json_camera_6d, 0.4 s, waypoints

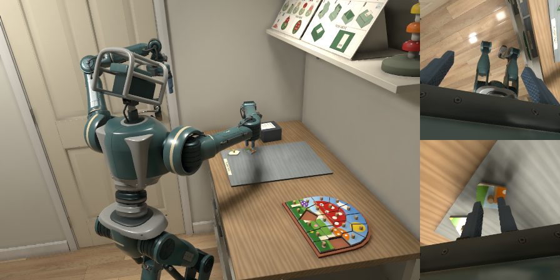R 213 22 1692, 8 90 44, 85 16 -49, 24. L -238 -246 1553, 7 89 44, 85 17 -49, 110. Base. Camera 834, -7 -89 -44
{"right": {"position": [0.213, 0.022, 1.692], "rotation": [0.513, -0.412, 0.753, 0.855, 0.165, -0.493], "gripper": 0.024}, "left": {"position": [-0.238, -0.246, 1.553], "rotation": [0.514, -0.413, 0.752, 0.854, 0.170, -0.491], "gripper": 0.110}, "base": [0.000, 0.000, 0.000]}

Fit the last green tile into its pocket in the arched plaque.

{"right": {"position": [0.215, 0.040, 1.701], "rotation": [0.513, -0.412, 0.753, 0.855, 0.165, -0.493], "gripper": 0.024}, "left": {"position": [-0.238, -0.247, 1.553], "rotation": [0.514, -0.413, 0.752, 0.854, 0.170, -0.491], "gripper": 0.110}, "base": [0.000, 0.000, 0.000]}
